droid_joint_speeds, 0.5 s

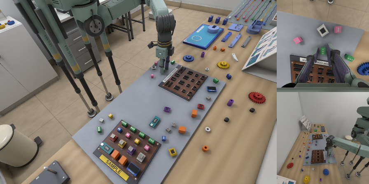R joints -79 99 90 125 82 85 126, 607 108 33, 0 -1 -100, -14 99 -1, 26. Torso joints 612. Base. Camera 931 -441 570, -47 47 -75, 78 61 -10

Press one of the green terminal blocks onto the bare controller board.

[0.00, 0.00, 0.01, 0.00, 0.01, 0.00, 0.00, 0.95, 0.000, 0.000, 0.000, 0.000]
